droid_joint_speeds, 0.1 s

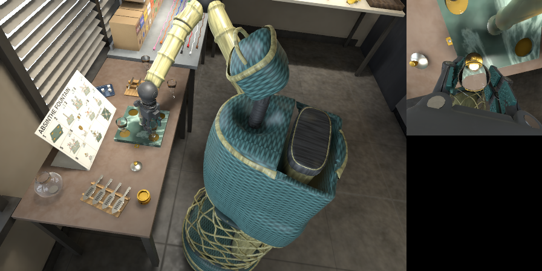R joints 129 33 46 132 104 55 98, 532 -94 882, 1 -1 -100, -27 -96 0, 53. Torso joints 570. Base. Camera 34 593 1869, 19 -59 -78, -92 -39 7

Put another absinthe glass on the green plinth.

[-0.04, -0.03, -0.01, -0.02, -0.03, -0.03, 0.02, 0.57, 0.000, 0.000, 0.000, 0.00]
